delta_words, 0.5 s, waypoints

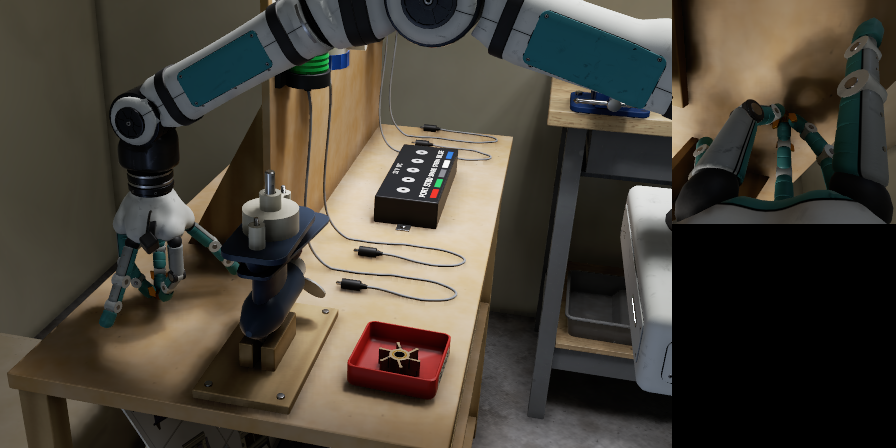R -235 575 1022, 0 100 0, -70 0 72, 11, tips 0 -12 146, 101 -33 139, 8 12 147, -8 11 147, -105 -34 136. Base. Camera 606, 1 42 91, 100 -2 0

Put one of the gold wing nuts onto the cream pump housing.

R right 18 up 110 near 19 ccw 9 close 11t500504498i504499496m498497498r502497498l503501502 B500500500
